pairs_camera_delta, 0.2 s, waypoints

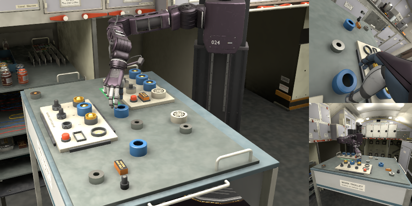R -135 -8 1405, -1 91 40, -23 39 -89, 69, tips 12 -2 105, 20 80 105, 5 80 105, -8 34 56, -18 33 50. Base. Camera 1438, 0 -91 -41

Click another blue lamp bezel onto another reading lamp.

position x=+12 y=+7 z=+6 rotation rx=+0.1 ry=-3.2 rz=-1.6 grip=-1 thumb thumb_x=+0 thumb_y=+0 thumb_z=+0 index index_x=+0 index_y=-1 index_z=+1 middle middle_x=+0 middle_y=+0 middle_z=+1 ring ring_x=+0 ring_y=+0 ring_z=-1 little little_x=+0 little_y=+0 little_z=+0
